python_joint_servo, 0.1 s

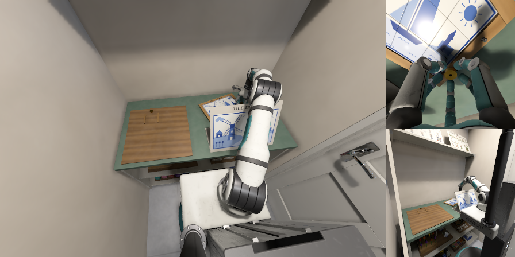R joints 26 62 55 0 63 61, 698 -309 38, 0 0 -100, 6 -100 0, 35, tips 0 -26 146, 24 -8 146, 15 21 146, -15 20 147, -24 -8 146. Torso joints 644. Base. Head -8 56. Camera 14 175 778, 55 -7 -83, -13 -99 0
arm.servo_j([0.451, 1.081, 0.968, -0.002, 1.092, 1.061])
arm.gripper.move(0.035)
arm.move_thumb(0.000, -0.026, 0.146)
arm.move_index(0.024, -0.008, 0.146)
arm.move_middle(0.015, 0.021, 0.146)
arm.move_ring(-0.015, 0.020, 0.147)
arm.move_little(-0.024, -0.008, 0.146)
torso.move(0.644)
base.move(0.000, 0.000, 0.000)
head.move(-0.135, 0.977)

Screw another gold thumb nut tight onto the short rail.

arm.servo_j([0.451, 1.081, 0.968, -0.003, 1.091, 0.618])
arm.move_index(0.024, -0.009, 0.147)
head.move(-0.136, 0.977)
